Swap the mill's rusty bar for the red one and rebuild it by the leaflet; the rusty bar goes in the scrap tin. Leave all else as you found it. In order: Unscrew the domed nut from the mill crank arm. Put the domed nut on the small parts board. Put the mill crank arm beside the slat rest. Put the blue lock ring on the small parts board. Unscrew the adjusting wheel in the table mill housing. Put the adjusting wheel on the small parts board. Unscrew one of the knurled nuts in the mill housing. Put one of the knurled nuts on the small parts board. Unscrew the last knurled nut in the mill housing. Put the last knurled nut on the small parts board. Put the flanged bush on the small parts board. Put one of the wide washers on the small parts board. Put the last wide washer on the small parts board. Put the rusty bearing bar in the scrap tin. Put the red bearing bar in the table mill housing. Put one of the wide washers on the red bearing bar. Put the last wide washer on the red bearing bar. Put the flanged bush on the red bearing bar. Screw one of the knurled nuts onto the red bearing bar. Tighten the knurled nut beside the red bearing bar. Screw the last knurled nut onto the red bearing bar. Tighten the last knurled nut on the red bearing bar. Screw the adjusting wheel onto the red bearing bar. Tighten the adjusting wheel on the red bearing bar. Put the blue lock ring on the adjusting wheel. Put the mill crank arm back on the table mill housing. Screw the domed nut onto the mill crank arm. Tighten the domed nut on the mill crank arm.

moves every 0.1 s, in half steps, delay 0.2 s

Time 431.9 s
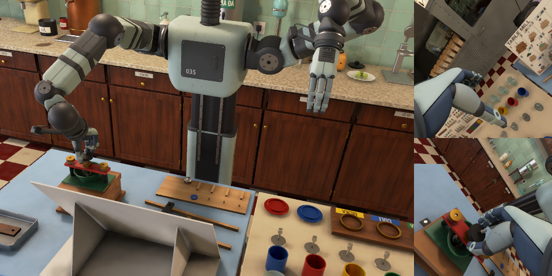C531 R422650470500600500517500598040t513513604i520566606m506565606r492534555e438567496 L567585440500600500525500597081t513510603i518411604m503411605r489410602e616551509

Rt500504500i500494500m500500499
Rt500499500i500499500m500498499
Rt500505499i499497499m500495498
Rt501511498i499494498m500492498r500500498
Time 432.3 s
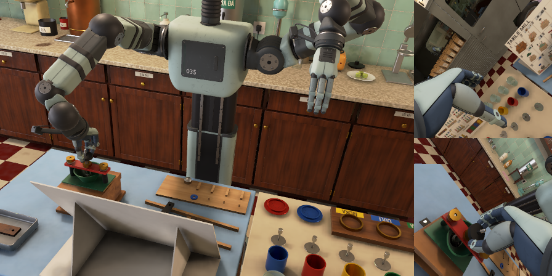C531 R422650470500600500518500598033t513516605i520561606m505562605r492534555e438567496 L567585440500600500525500597081t513510603i518411604m503411605r489410602e616551509

Rt501514497i499492498m500491498
R498500504500518500500t501515497i499491498r500500497
R498500504500560500500t501514497
R498500504500594500500r500500498
R498500504500608500500r500500498
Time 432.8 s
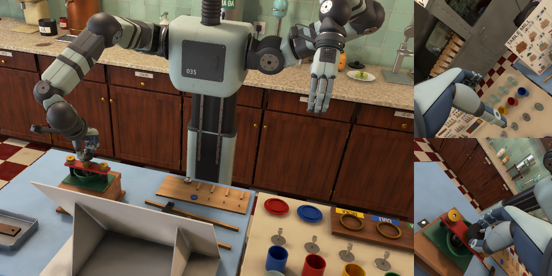C531 R423650470499600500529500596030t512518604i520560605m506560605r492534553e436567497 L568585439500600500525500597081t513510603i518411604m503411605r489410602e616551509

R500500503500610500500r500500498
R501500504500610500500
R503500503498610501500t503514497r500500498
R503500503500610500500e464454559
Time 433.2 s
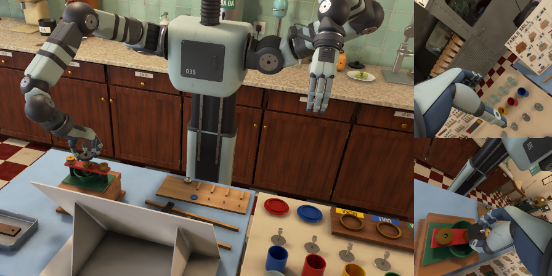C531 R422650470500600501589500545030t511518604i520560605m506560605r492534551e419563506 L567585440500600500525500597081t513510603i518411604m503411605r489410602e616551509

R503500503500610500500
R501500504500610500500t503515497i499494499m499493498r500501498
R503500503501610502500
R503500503501610502500
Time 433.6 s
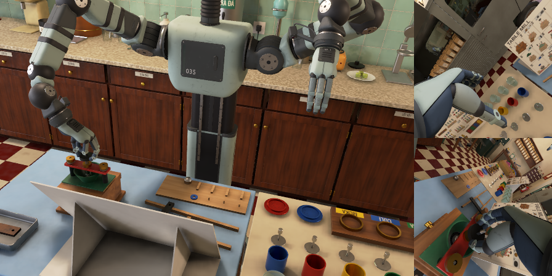C531 R422650470500600500589500455030t511517604i520559605m505559605r492534549e410550522 L567585440500600500525500597081t513510603i518411604m503411605r489410602e616551509

R503500503501608502500
R503500503501608502500t504516497r499501499
R503500503500604503500e545472487
R502500506500594503500e553478475
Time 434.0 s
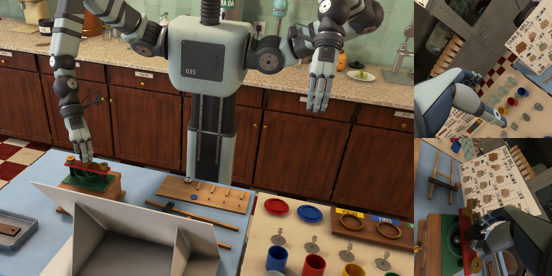C531 R422650470501600501536501407030t511517604i520559605m505559605r492535547e411544527 L567585440500600500525500597081t513510603i518411604m503411605r489410602e616551509

R502500506500584500500
R503500503500582500500
R503500503501582502500
R503500503503582503500e600508447
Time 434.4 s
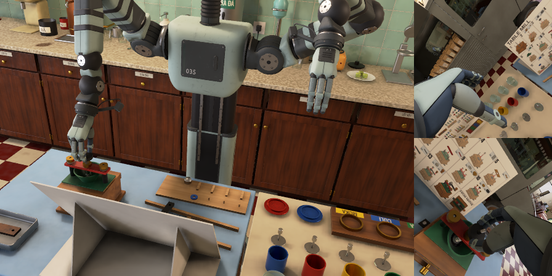C531 R422650470501600500461500408029t512518604i520560605m505560605r491536547e428537520 L567585440500600500525500597081t513510603i518411604m503411605r489410602e616551509

R501500502501592502500
R500500500501604502500
R500500500501610502500
R500500500501610502500
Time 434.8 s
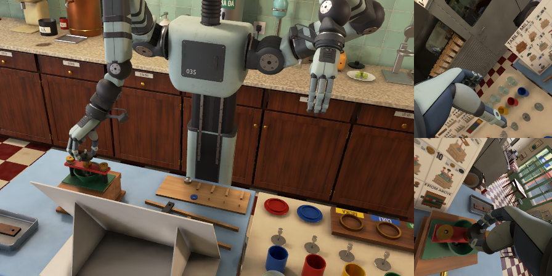C531 R422650470501600500411500454030t513518605i520560605m505560605r491536547e447540510 L567585440500600500525500597081t513510603i518411604m503411605r489410602e616551509

R497500500501610502500
R497500500501612502500
R497500500501612502500
R497500500501610502500
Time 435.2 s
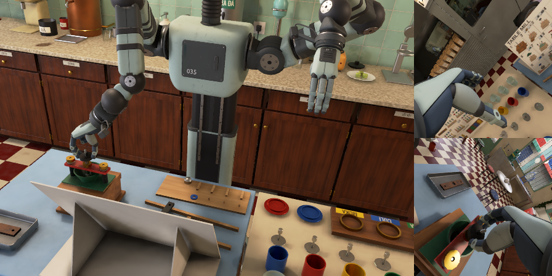C531 R423650470500600499406500535030t512518605i520560605m505560605r491536547e451549503 L568585440500600500525500597081t513510603i518411604m503411605r489410602e616551509

R498500501501610502500
R498500501500612500500
R498500501498612501500
R498500501498610501500
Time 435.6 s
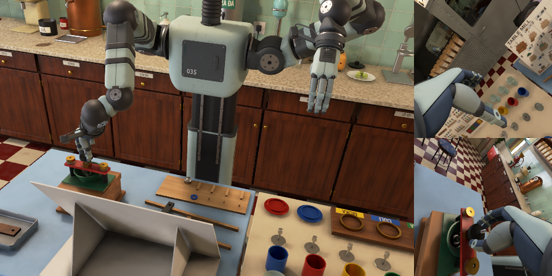C531 R423650470499600500454500589030t511518605i520560605m505560605r491536547e448558498 L568585439500600500525500597081t513510603i518411604m503411605r489410602e616551509

R498500501500610500500e439544500
R498502501499606498500e418524516
R498500501499568498500
R498500504499526498500
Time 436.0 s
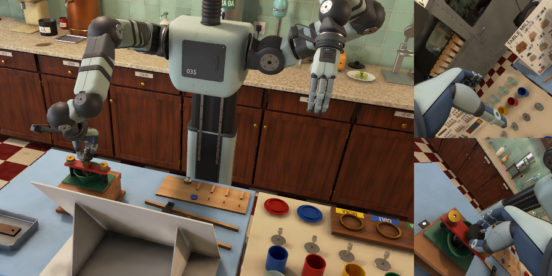C531 R423650470499600500534500594029t511518605i520560605m505560606r491536547e437569496 L568585439500600500525500597081t513510603i518411604m503411605r489410602e616551509

R500500503
hold
Rt504511498i499494499m500493498
R497500503500498497500t501504499i500498499m500497499
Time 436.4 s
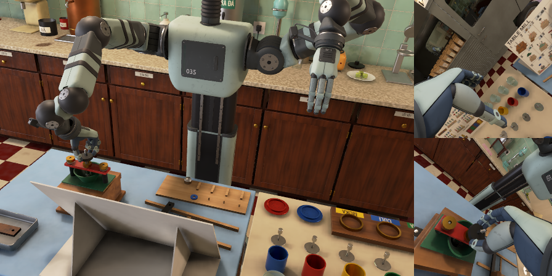C531 R423650470499600500554500584030t512518605i520560606m505560606r491536547e428570498 L568585439500600500525500597081t513510603i518411604m503411605r489410602e616551509

R497500503500496500500t499500500i500501500m500501500
R500500503500494500500t499499500
R500500503m500501500
R500500503499496498500t500499500i500501500m500501500
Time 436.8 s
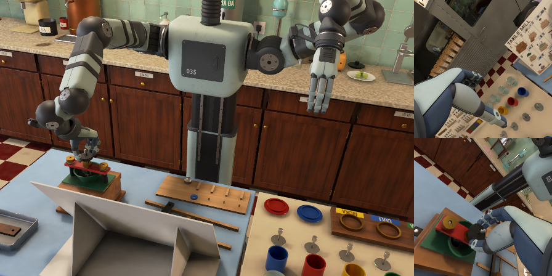C531 R423650470499600500552500585032t511517605i520562605m504562606r491536547e429570498 L568585440500600500525500597081t513510603i518411604m503411605r489410602e616551509

R500500503500490500500t500497500i500503500m500503500
R498500504500454500500t500494500i500507500m500506500r500499502
R500500503499414498500t501495500i500505500m501507500r501498505
R501498502499396498500m501504500r501498506
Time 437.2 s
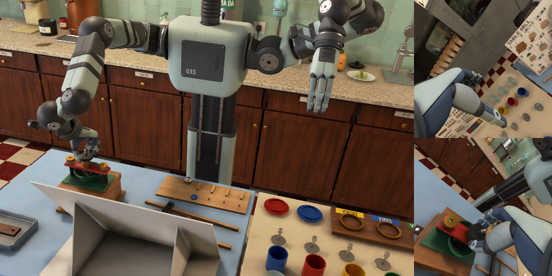C531 R422651470500600500544500590036t511515605i520564606m504564606r491536547e431570498 L567585440500600500525500597081t513510603i518411604m503411605r489410602e616551509

R501496502500392500500m501501500r501499505
R498496504500392500500r500500504
R497498505502392499500m500499500r500500503e557448519
R498500504502392499500
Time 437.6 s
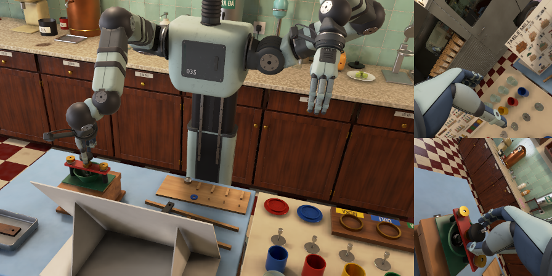C531 R423650470500600500468500595045t512511605i520568606m505569606r492534553e446562496 L568586439500600500525500597081t513510603i518411604m503411605r489410602e616551509

R500500503499392498500
R500500503499392498500
R500500503499392498500e501458528
R500498503499392498500
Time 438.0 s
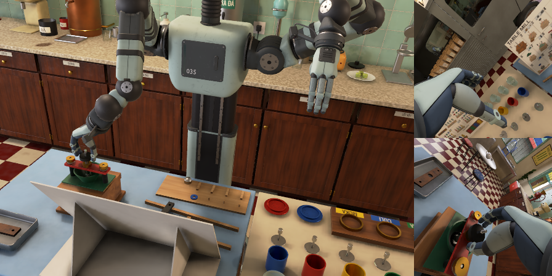C531 R423651470500600500408500540044t512511605i520568606m505568606r492534555e456550501 L567585440500600500525500597081t513510603i518411604m503411605r489410602e616551509

R498498501499392498500
R498500501499394498500
R500500503499396498500
R498498501499404498500
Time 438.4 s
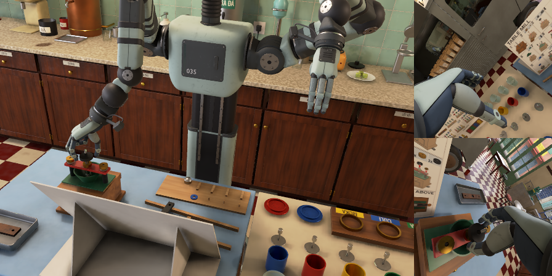C531 R423651470500600501413500451044t512511605i520568606m505568606r492534555e453540509 L567585440500600500525500597081t513510603i518411604m503411605r489410602e616551509

R498498501499414498500
R497500503499418498500
R497500503499418498500
R498500501499416498500
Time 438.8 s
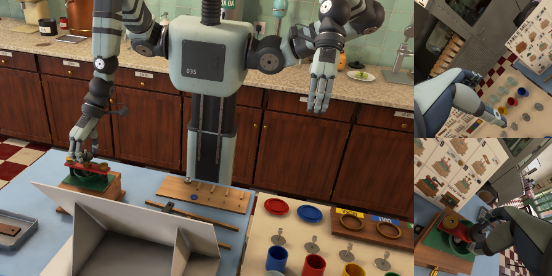C531 R423651470500600501455501410044t512511605i520568606m505568606r492534555e438537515 L567585440500600500525500597081t513510603i518411604m503411605r489410602e616551509

R500500500499410498500
R500500500499400498500
R497500500499392498500
R497500500499390498500
